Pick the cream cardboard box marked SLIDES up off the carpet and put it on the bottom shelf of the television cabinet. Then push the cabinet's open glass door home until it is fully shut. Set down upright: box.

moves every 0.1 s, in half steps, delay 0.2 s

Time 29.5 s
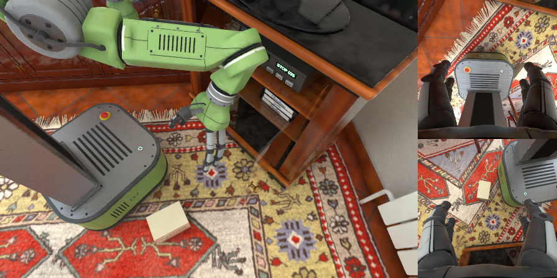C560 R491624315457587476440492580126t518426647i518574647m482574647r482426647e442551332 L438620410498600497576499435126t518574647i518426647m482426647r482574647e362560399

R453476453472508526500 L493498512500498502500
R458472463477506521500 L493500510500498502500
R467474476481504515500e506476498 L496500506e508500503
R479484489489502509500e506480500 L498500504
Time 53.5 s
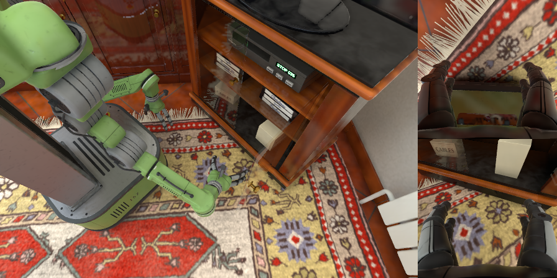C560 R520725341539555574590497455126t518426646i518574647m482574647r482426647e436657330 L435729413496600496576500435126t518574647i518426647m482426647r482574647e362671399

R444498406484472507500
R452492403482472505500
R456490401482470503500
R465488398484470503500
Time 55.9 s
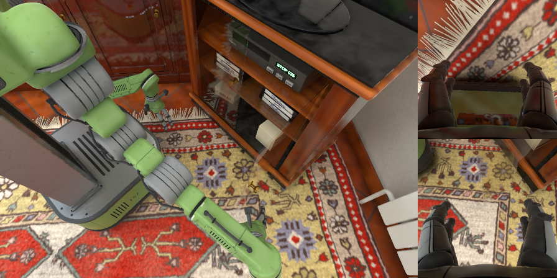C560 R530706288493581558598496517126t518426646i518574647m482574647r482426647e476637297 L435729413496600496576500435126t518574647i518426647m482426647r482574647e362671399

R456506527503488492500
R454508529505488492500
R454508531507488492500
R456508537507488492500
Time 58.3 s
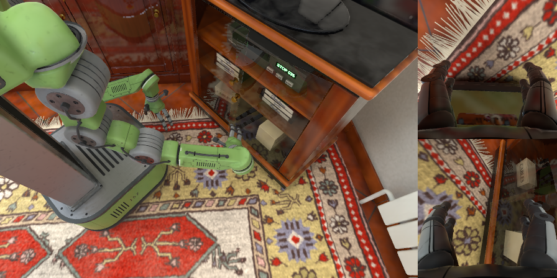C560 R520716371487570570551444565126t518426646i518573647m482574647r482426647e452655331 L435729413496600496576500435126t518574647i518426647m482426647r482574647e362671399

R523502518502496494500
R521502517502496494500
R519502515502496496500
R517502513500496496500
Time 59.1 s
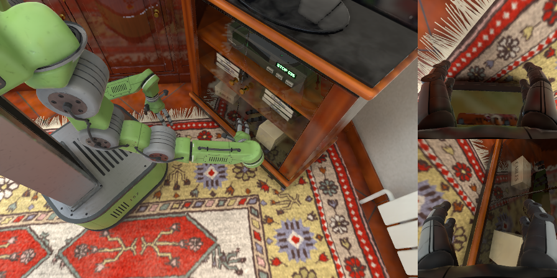C560 R529717378487569571544440567126t518426646i518573647m482572648r482426647e462655333 L435729413496600496576500435126t518574647i518426647m482426647r482574647e362671399

hold
R500500498m500503498
R495500488m500504498
R490496473m500504498
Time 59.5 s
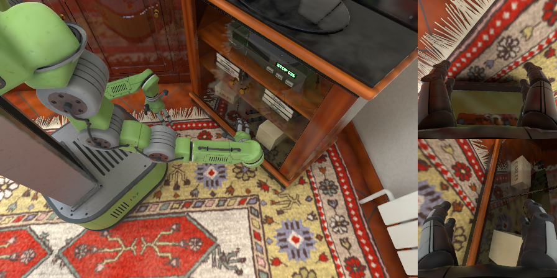C560 R529717378488569571544440567126t518426646i518573647m482572648r482426647e462655333 L435729413496600496576500435126t518574647i518426647m482426647r482574647e362671399

R481494453m500501499
R476490434m500499500
R471490426
R473490428
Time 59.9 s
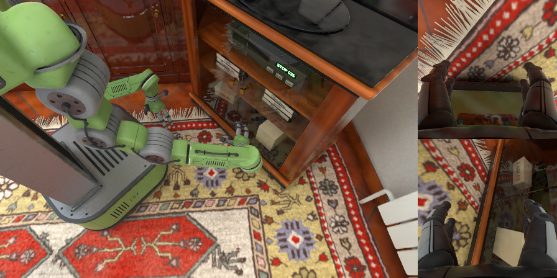C560 R526716371488569571545440566126t518426647i518573647m482575646r482426647e460655331 L435729413496600496576500435126t518574647i518426647m482426647r482574647e362671399

R478492444
R486494461
R493498480
R496500494
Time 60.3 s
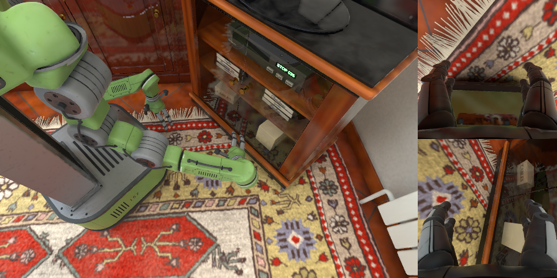C560 R522713358488569571545440566126t518426646i518573647m482574646r482426647e455654328 L435729413496600496576500435126t518574647i518426647m482426647r482574647e362671399

hold
hold
hold
hold
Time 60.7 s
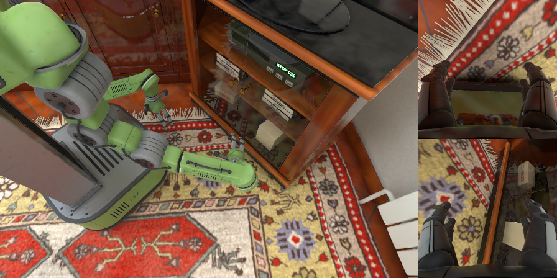C560 R521713356488569571544440566126t518426646i518573647m482574646r482426647e455654327 L435729413496600496576500435126t518574647i518426647m482426647r482574647e362671399

hold
hold
hold
hold
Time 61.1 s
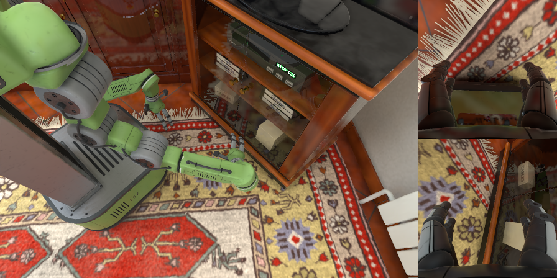C560 R521713356488569571544440567126t518426646i518573647m482574646r482426647e455654327 L435729413496600496576500435126t518574647i518426647m482426647r482574647e362671399

hold
hold
hold
hold
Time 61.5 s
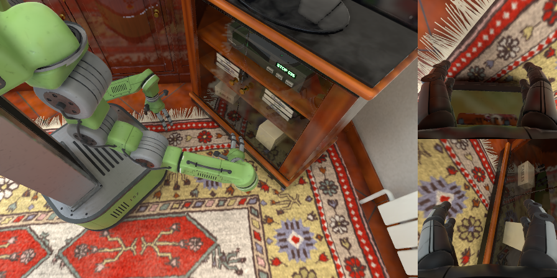C560 R521713356487569571544440567126t518426646i518573647m482574646r482426647e455654327 L435729413496600496576500435126t518574647i518426647m482426647r482574647e362671399

hold
hold
hold
hold
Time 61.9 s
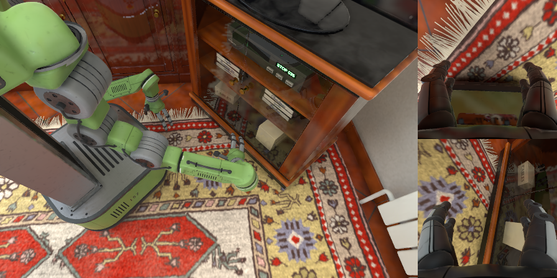C560 R521713356488569571544440567126t518426646i518573647m482574646r482426647e455654327 L435729413496600496576500435126t518574647i518426647m482426647r482574647e362671399

done
